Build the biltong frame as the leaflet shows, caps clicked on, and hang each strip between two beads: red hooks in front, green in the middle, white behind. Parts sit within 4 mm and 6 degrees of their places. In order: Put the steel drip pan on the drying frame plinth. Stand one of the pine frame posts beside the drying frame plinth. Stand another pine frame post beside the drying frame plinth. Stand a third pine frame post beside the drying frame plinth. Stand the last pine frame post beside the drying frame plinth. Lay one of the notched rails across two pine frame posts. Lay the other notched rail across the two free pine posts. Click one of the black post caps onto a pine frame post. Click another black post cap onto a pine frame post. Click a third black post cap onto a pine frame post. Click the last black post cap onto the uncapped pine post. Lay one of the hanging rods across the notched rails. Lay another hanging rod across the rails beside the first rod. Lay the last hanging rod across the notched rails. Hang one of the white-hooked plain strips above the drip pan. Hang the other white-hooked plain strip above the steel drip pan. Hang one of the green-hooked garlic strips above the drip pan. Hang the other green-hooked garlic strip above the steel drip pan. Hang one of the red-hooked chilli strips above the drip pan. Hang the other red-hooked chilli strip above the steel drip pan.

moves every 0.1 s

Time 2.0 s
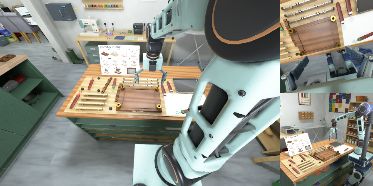C550 R515601356500600500600500497138e530500274

hold
R500497500
R500490500e500491500
R500482500e500482500
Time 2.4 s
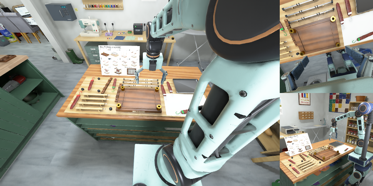C550 R515600356500600501600500497138e530502274

R500478500e500478500
R500479500e500479500
R500484500e499481501
R500493500e499489502
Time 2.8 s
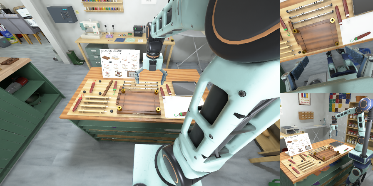C550 R515601356500600501600500497138e530501274

hold
hold
hold
hold
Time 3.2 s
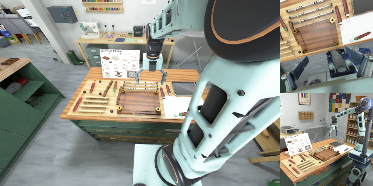C550 R515601356500600500600500497138e530500275

R506503502500499500488
R513507504500497499463
R524514507500494498500
R533520510499492497460
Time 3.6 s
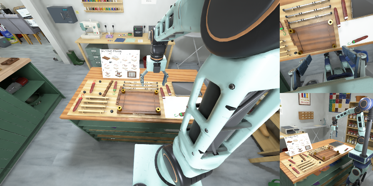C550 R522606358502600500600498504113e530501277

R542526514499488496460
R548529516499485495460
R551530516498483495463
R551530516498481495460
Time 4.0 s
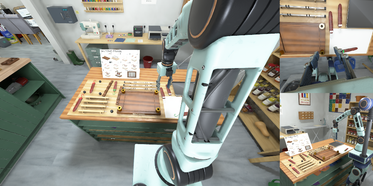C550 R544619365509600498596492528055e531505289

R551531517498479495473
R551530517498477495477
R550530517497475496500
R551530517497473498494
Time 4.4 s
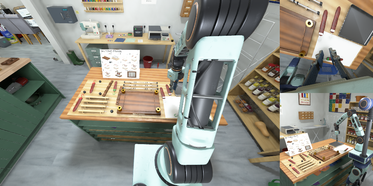C550 R566633373515599497579490560024e536511303

R551530518497473500500
R551530517497472501500
R550530517498472502500
R550530517498472503500
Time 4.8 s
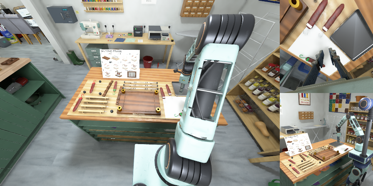C550 R588646380513599498548495588024e551522315

R551530518498473505500
R550530518499474507500
R544527515500477507500
R537522512501481506500
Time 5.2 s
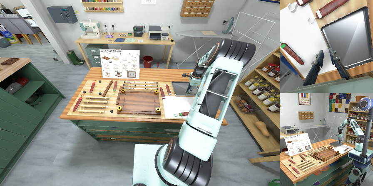C550 R609658387504600498513501599024e571538322

R525515510502486504500
R515509506502491503500
R507504503
hold
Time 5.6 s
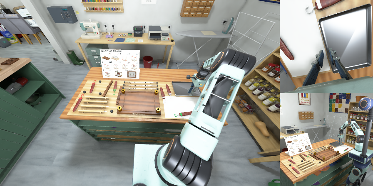C550 R615662389500600500501500600024e580547323

hold
hold
hold
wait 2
R501502500
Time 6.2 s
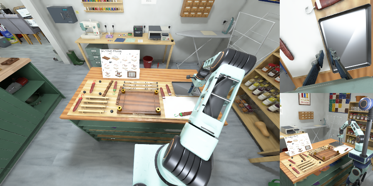C550 R615662389500600500501500600024e580547322

R501505500
R502510499
R503513499500499500500
R502514500
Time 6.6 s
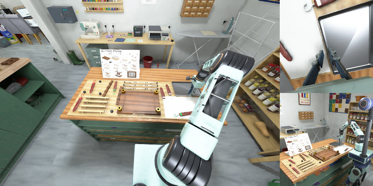C550 R616666389500600500501500600024e581549323

R500513500
R500508500
R500504500
hold
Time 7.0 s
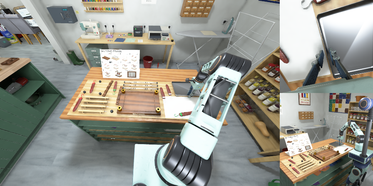C550 R616670389500600500501500600024e582551324

R500501500
hold
R500501500500500500476
hold
hold
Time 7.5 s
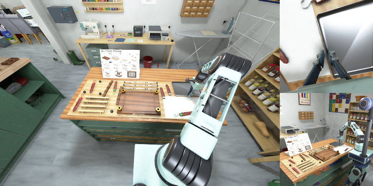C550 R616670389500600500501500600011e582551324

hold
hold
hold
hold
